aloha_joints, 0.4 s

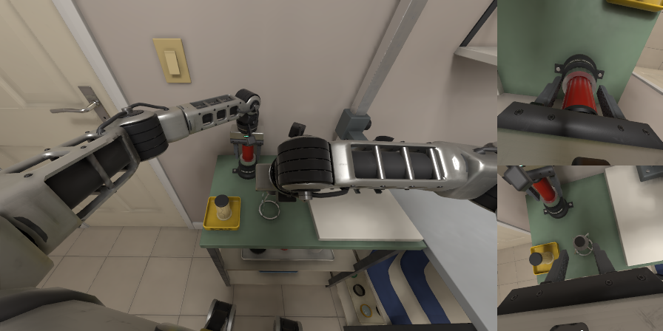R joints 80 20 -87 126 -130 97 90, 384 -1 182, 51 10 -85, 19 -98 0, 46. L joints 77 14 -82 52 -103 86 -135, 575 113 86, 0 0 -100, -11 99 0, 67. Torso joints 412. Base. Head 11 45. Camera 119 16 507, 69 14 -71, 20 -98 0
[1.338, 0.242, -1.434, 0.914, -1.801, 1.495, -2.363, 0.61, 1.388, 0.345, -1.513, 2.191, -2.268, 1.692, 1.576, 0.42, 0.412, 0.000, 0.000, 0.000, 0.200, 0.793]

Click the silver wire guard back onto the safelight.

[1.321, 0.241, -1.396, 0.914, -1.831, 1.509, -1.463, 0.61, 1.389, 0.344, -1.513, 2.190, -2.268, 1.692, 1.576, 0.42, 0.412, 0.000, 0.000, 0.000, 0.200, 0.791]
